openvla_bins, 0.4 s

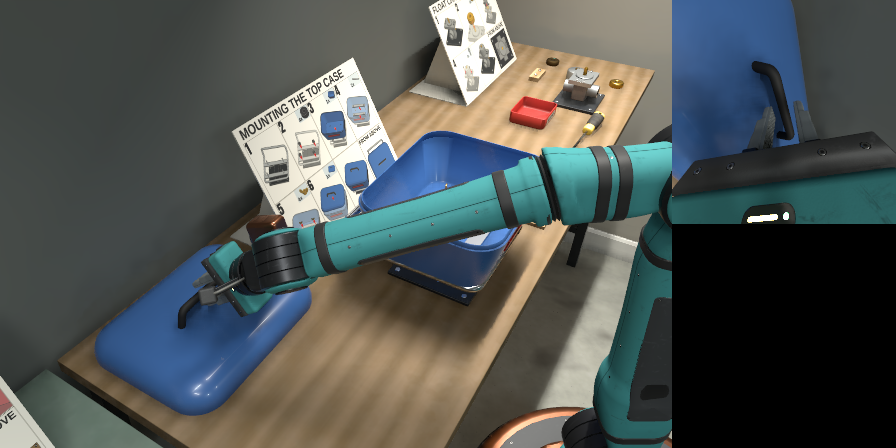R -219 114 1030, -65 27 71, -55 -81 -19, 28. Camera 786, 0 -80 -60

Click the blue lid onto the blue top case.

125 129 131 128 128 128 64
